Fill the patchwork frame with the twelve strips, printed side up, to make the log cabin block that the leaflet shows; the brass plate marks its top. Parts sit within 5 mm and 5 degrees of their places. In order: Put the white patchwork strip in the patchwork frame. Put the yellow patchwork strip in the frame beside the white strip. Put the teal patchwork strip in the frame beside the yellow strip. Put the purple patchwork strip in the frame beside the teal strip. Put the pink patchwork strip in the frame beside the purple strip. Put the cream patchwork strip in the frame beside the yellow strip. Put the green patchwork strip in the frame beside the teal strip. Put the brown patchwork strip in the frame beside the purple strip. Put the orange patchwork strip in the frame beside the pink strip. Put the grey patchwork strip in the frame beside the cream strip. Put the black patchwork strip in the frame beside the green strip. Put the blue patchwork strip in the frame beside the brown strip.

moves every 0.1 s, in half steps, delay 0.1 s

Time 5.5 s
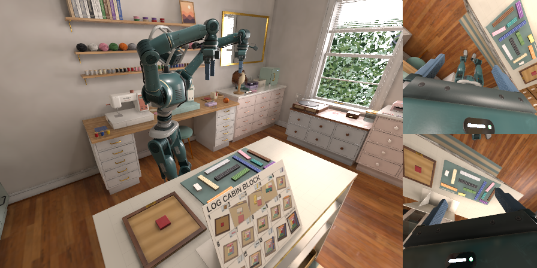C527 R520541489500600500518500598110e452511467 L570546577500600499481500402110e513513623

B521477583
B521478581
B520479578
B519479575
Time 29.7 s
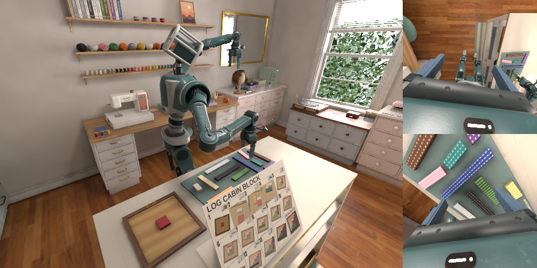C527 R568645479500600500517500402110e509602434 L567546628501600500539500408110e495513634

R492506492500504500500
R482514483500510500460
R465522468500520500460
R451526453500528500460
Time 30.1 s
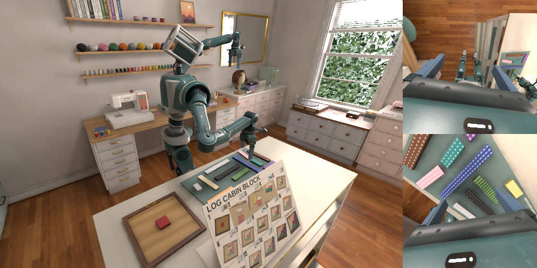C527 R566647477500600500513500401106e503606435 L567546628501600500539500408110e495513634

R431528440500538500460
R417526432500544500460
R404522426498550501462
R394516424498554501500
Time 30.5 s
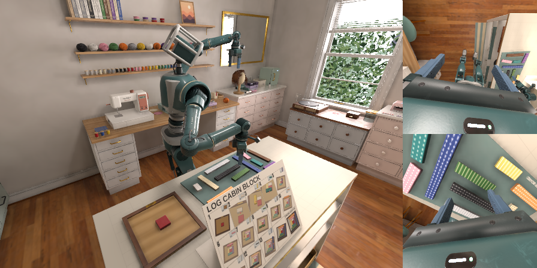C527 R551653464500600501484501401070e476612440 L567546628501600500539500408110e495513634

R388510424500556500500
R387506430500556500500
R383504435498556501500e388496583
R383502443499554502500e409510598
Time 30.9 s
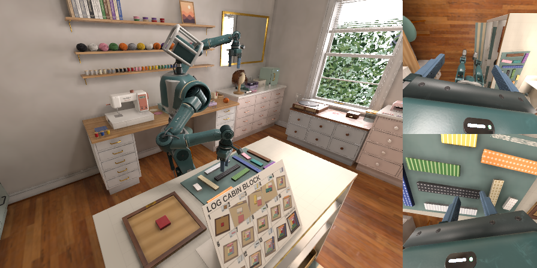C527 R530655450501600501449501414046e454611451 L567546628501600500539500408110e495513634

R393502452499548502500e428506590
R407502462499542502500e444494570
R427502472499532502500e459490551
R445500481500524500500e480504542
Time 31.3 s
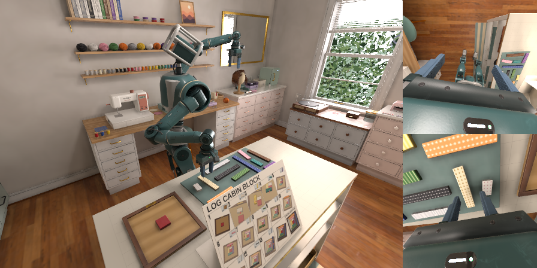C527 R505655438500600500420500440046e436610472 L567547628501600500539500408110e495514634

R466500489500516500500e493516533
R481502495499510502500e502518521
R490502497499504502500e504510509
hold
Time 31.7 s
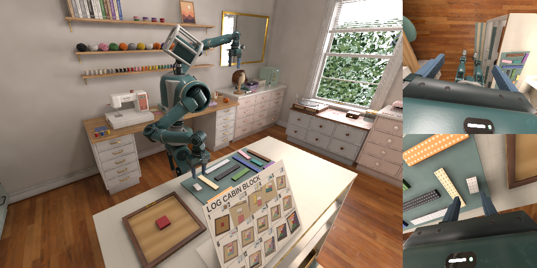C527 R498655436500600500414500449046e435613477 L567546628501600500539500408110e495513634

R498500499
hold
hold
hold
R497522497500498500500
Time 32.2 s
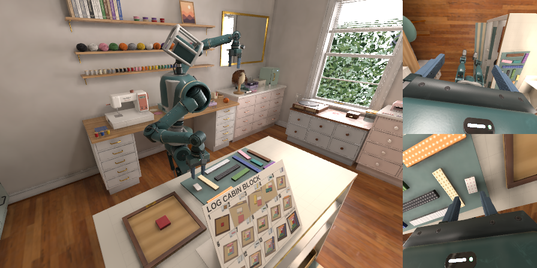C527 R498655436500600500414500449046e435613477 L567546628501600500539500408110e495514634

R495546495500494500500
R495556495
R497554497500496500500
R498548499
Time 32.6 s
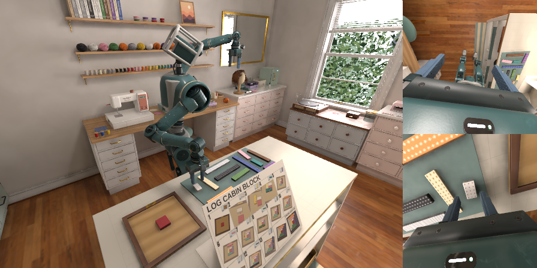C527 R497666435500600500416500446046e436615480 L567546628501600500539500408110e495514634

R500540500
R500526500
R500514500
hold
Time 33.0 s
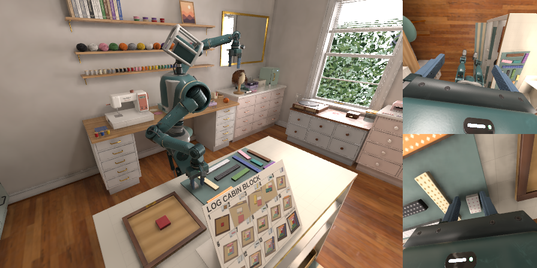C527 R497672435500600500416500446046e437617481 L567546628501600500539500408110e495514634

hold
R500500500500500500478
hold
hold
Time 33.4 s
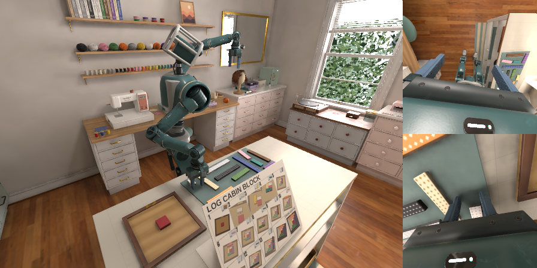C527 R497672435500600500416500446034e437617481 L567546628501600500539500408110e495514634

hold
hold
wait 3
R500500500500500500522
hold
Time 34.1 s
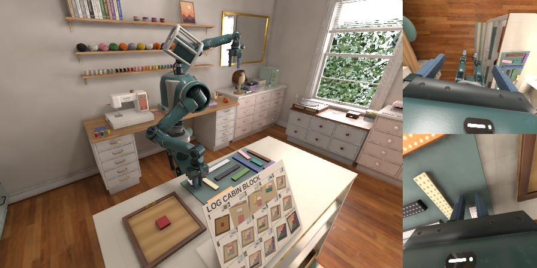C527 R497672435500600500416500446024e437617481 L567546628501600500539500408110e495514634

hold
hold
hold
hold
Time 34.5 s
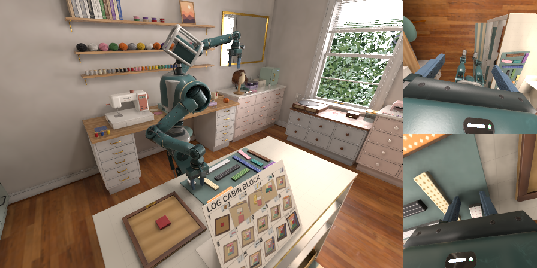C527 R497672435500600500416500446046e437617481 L567546628501600500539500408110e495514634

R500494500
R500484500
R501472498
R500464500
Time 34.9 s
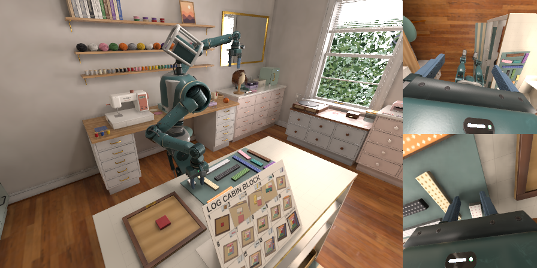C527 R497669435500600500416500446046e436616480 L567546628501600500539500408110e495514634

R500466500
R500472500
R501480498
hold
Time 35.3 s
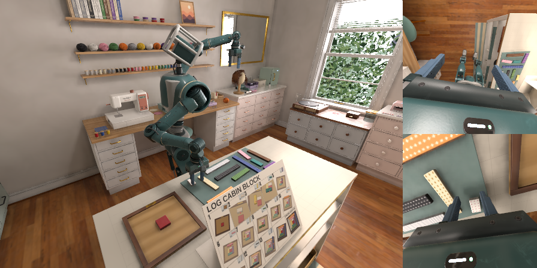C527 R497663435500600500416500445046e435614479 L567546628501600500539500408110e495514634

hold
hold
R494500509e496504515
R485498519500502500500
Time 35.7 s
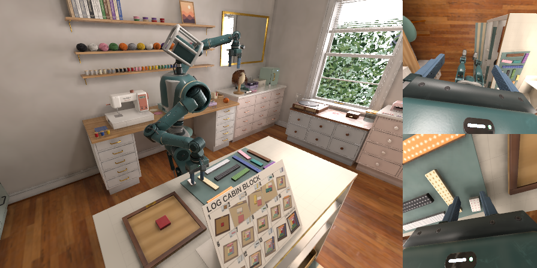C527 R497662435500600500416500445046e435614478 L567546628501600500539500408110e495514634

R475496531
R469496537
R472496536
R480496528
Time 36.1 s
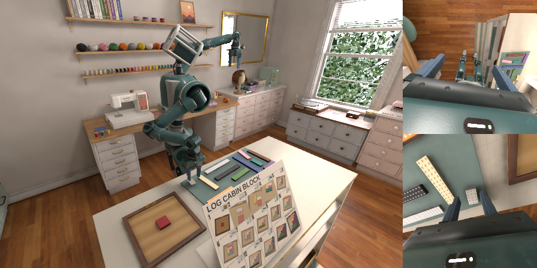C527 R490662442500600500416500446046e431612488 L567546628501600500539500408110e495513634

R488498515
R494500509
R496500505
hold
